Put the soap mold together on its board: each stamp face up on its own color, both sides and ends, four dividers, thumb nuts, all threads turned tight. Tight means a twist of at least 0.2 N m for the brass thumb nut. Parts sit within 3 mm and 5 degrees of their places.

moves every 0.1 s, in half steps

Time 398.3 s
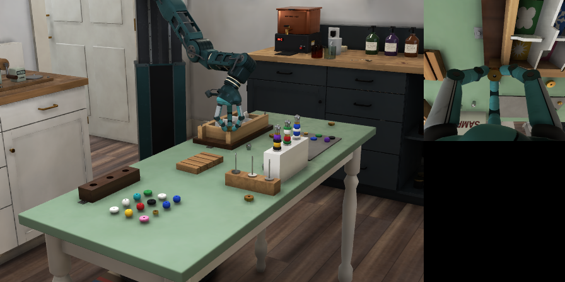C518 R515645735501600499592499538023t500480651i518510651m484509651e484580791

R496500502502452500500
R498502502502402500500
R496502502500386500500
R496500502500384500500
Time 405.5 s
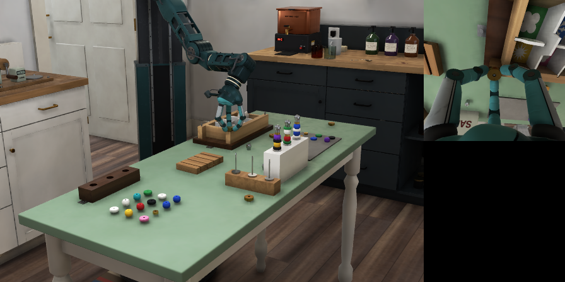C518 R515645735500600501576499565025t500479651i518511652m484509651e481585795

R496502500500384498500
R496502500500382500500
R496502500500384500500t500498501i501501501m499501502
R496504500500386498500t500503499i495497498m504498499
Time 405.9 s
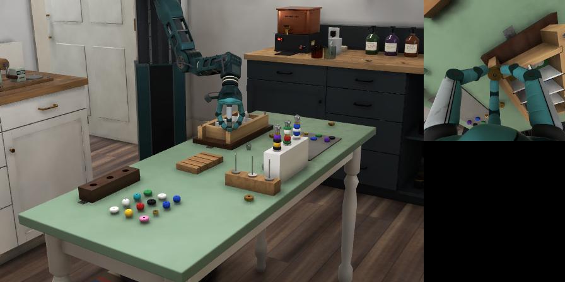C518 R515645735499600501498499600025t500479651i519511652m483510651e471594803

R494502497498440498500t500508497i489493495m510494495
R494500497498528500500t500512495i484491492m514492492
R496500500500590500500t500508497i488493494m511493494
R498500500500614500500t500505498i491495496m509495495
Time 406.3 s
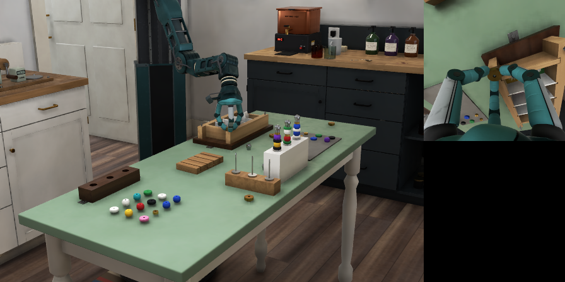C518 R515645735500600501504499600021t500481651i517510651m484509651e471594803

R498500500500618500500t500506497i490494495m510494494
R498500500500618500500t500508497i488493494m512493494
R496498500500616500500t500504498i494496497m506497497
R496498502502612502500t500501500i499500500m500500501
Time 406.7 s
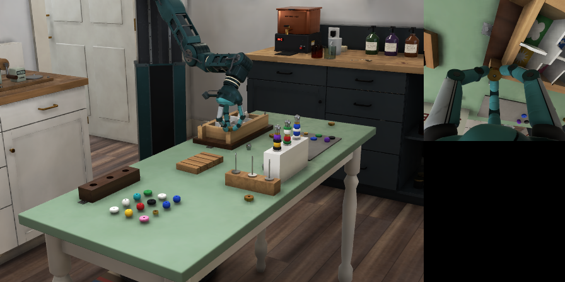C518 R515645735501600500579499561022t500481651i517510652m485509651e481585795

R494498503502588502500t500499500i501500500m499501500
R494496503500544502500t500499500
hold
R493498505502502500500
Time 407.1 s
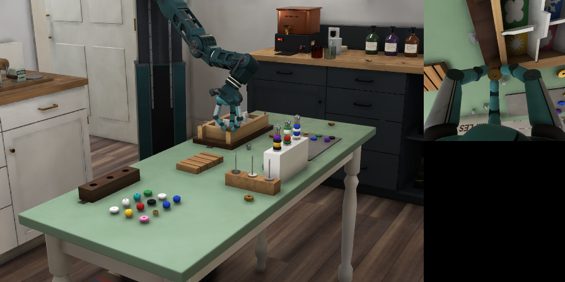C518 R515645735500600499597501525025t500479651i519511652m483510651e486576788

hold
hold
R496502502500454498500
R498502500500410498500
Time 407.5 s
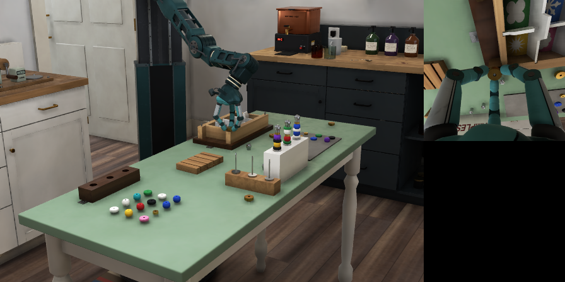C518 R515645735500600500593500537025t500479651i519511652m483510651e484579790

R498502502500390498500
R496502502500384500500
R494502501500384500500
R496502500500384500500t500497501i501501501m500500501
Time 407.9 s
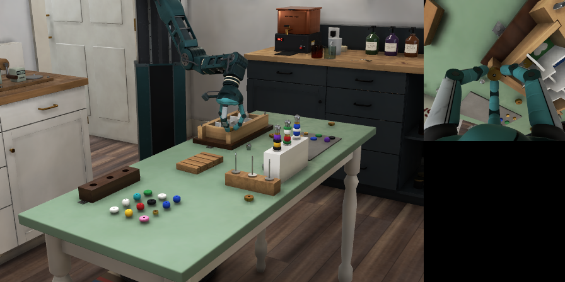C518 R515645735500600501533499594025t500479651i519511652m483510651e475592801

R496502500500384498500t500500501i499499499
R496502500500398498500t500505498i492496497m507496497
R494500497498474500500t500511496i486492493m513492493
R496500498500560500500t500511495i484491492m514492492
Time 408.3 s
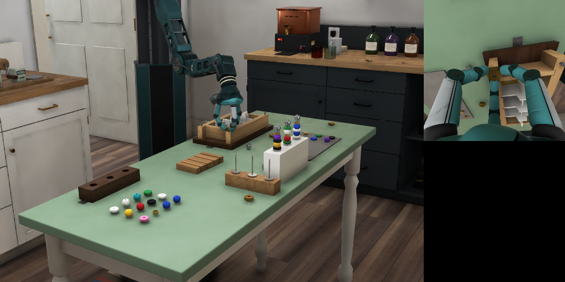C518 R515645735500600501470499596023t500480651i518510651m484509651e468596804

R498500498500604500500t500506498i491495496m509495496
R498500498500616500500t500506497m509495495
R496500498500618502500t500508497i489494495m510494495
R496500498500618502500t500507497i490495495m509495495
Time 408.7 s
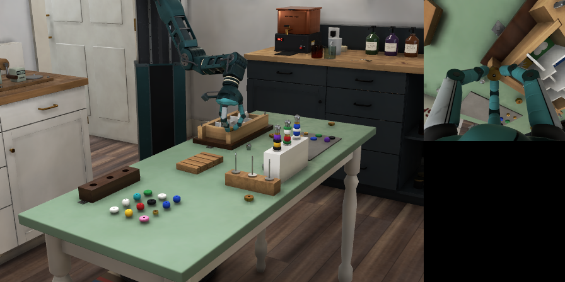C518 R515645735501600501554499584021t500480651i517510651m485509651e477589799

R494498499500614502500t500503499i496498498m503498498
R494498501500606502500t500499500i501500500m499500500
R494498501500536502500t500499500m499501500
R494500501502450500500t500499500i501500500
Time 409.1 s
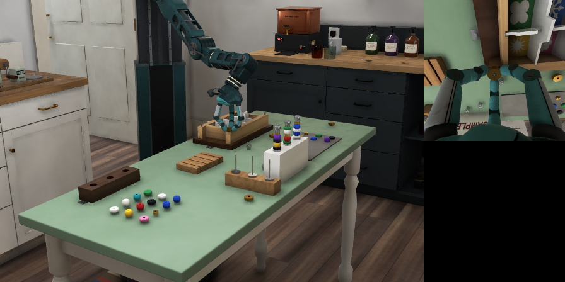C518 R515645734501600500594500535024t500479651i518511652m484509651e484579791

R496502504502402500500
R496500504500388500500
R496500502500384500500
R494502499500382500500t500499501i501500501m498501502
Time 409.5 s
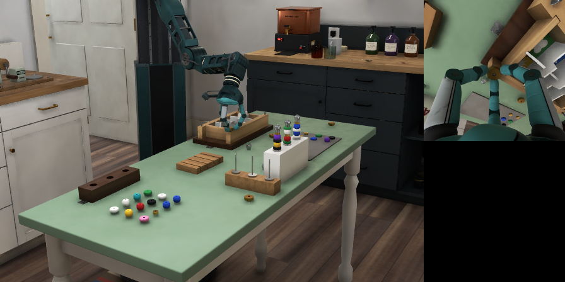C518 R515645735500600501538499593025t500478652i519511652m484510651e475591800

R494504499500384500500t500503501i497499501m498501501
R496502500500390498500i501501501m498501501
R496502498500456498500t500501500i499499500m501499500
R494502497500546500500t500504497i492496496m508495496
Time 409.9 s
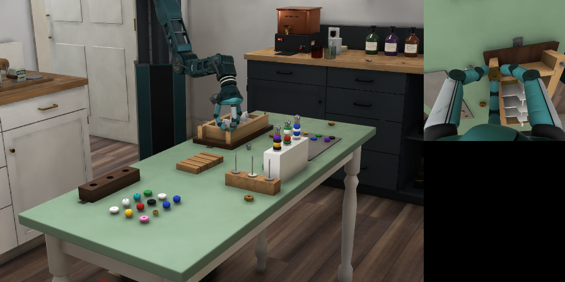C518 R515645735500600501473499596025t500480653i519511653m482511652e468596804

R496502500500598500500t500509496i487492494m514492494
R498502500500614500500t500510496i487493494m514492494
R498500500500618500500t500511495i487492493m514492493
R498500500500618502500t500510496m513492494
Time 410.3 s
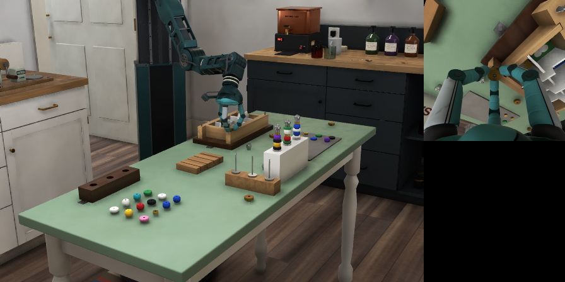C518 R515645735501600501550499587021t500481652i517510652m485509652e476590799

R496500502500614502500t500505498i494496497m506497497
R496498504500610502500t500499500i499500500m499500500
R496498504502552502500t500499500i501501500m499501500
R496500502502464500500t500498500i502501500m498501500
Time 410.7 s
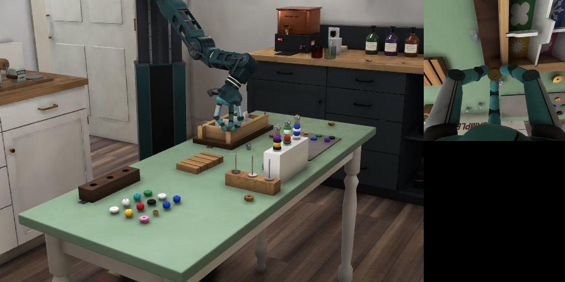C518 R515645735500600500593500536024t500479652i518510652m483510652e484579790

R498502502502408498500
R496502502500388498500
R496500502500384498500
R496502500500384500500
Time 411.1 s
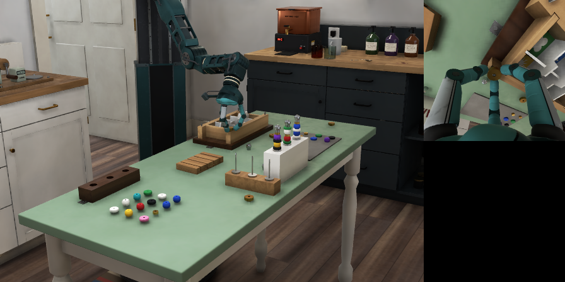C518 R515645735500600501541499591027t500478652i519511652m482510652e476591800

R496502500500384500500t500499500i497498500m502499500
R496502500500386500500
R494502497498438498500t500500501i500500501m499500500
R494502497500528498500t500505498i494497497m505497497
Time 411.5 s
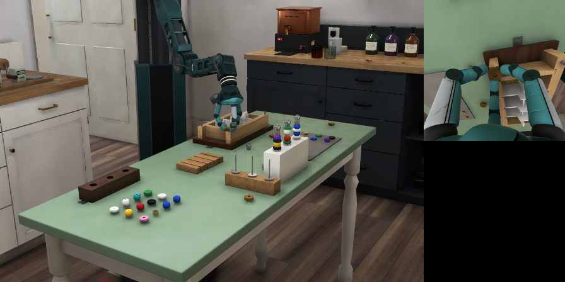C518 R515645735500600500471500596026t500477652i519511653m483510652e468596804

R496502500502592500500t500510496i488493494m511493494
R498502500500614502500t500513494i485491491m515491491
R498500498498618502500t500511495m514492492
R498500498498618502500m513492493
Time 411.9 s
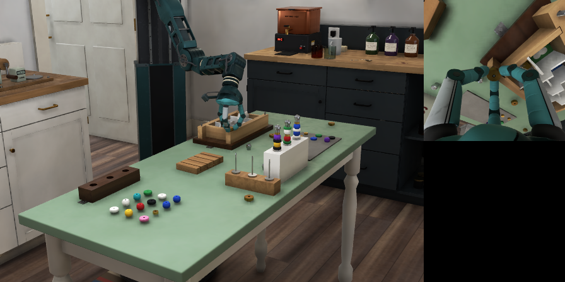C518 R515646735500600501536499593021t500480651i516509651m485509651e476591800

R496498498500616500500t500505498i493496497m507496497
R494496499500612500500t500500501i500500501m500500501
R492496501500588502500t500499500i501501500m499501500
R492496501502546504500m499501500
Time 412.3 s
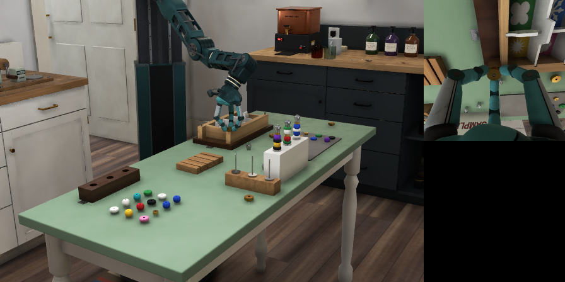C518 R515645735501600499595499531023t500479652i517510652m484509652e485578790

R492498503502514502500t500500499
hold
hold
R496500502502454498500
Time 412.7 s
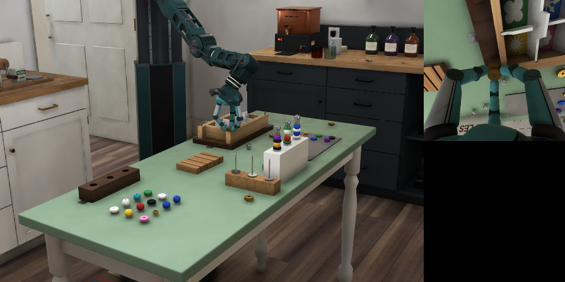C518 R515645735500600500597500525025t500479651i518510651m483510652e486576788

R498502500502410498500
R496502502500390500500
R496500502498386500500t500501500
R496502502500384498500
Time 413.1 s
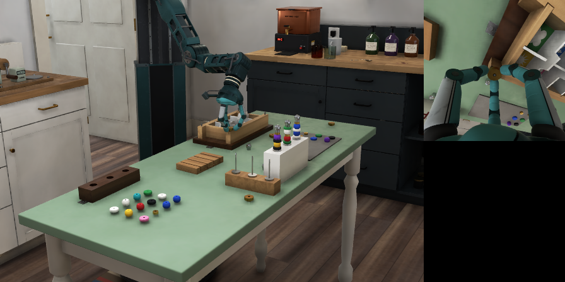C518 R515645735500600501562499579025t500479651i519511651m483510651e477589799

R496502500500384498500t500499501i501501501m500500501
R494502499500384500500t500501500i498499500m502499500
R496502498498392500500t500510495i486492493m513492493
R496502498498438498500t500519491i475486485m524486485
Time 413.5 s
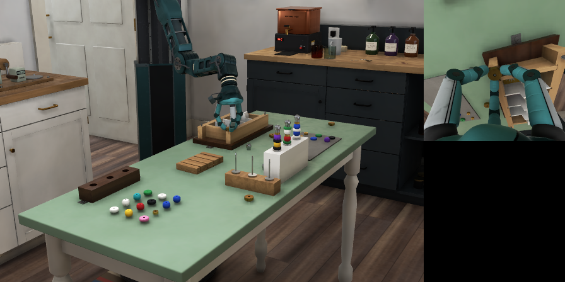C518 R515645735499600501480499598025t500479652i518511652m483510652e468596804

R496502498500492498500t500520490i473484482m526485482
R496500498500534500500
R494500497500562500500
R494500499500584500500
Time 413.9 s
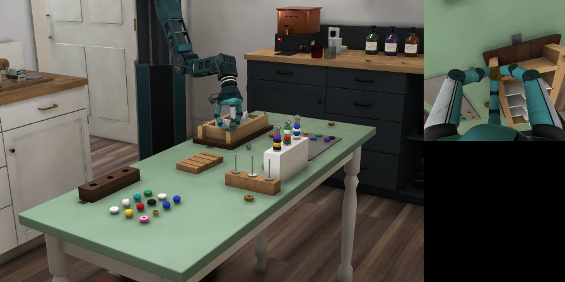C518 R515645735500600500487500599019t500483650i517510651m486508651e469595804

R494500499502598500500
R496500500502604502500
R496500502500606502500
R494500501500600500500
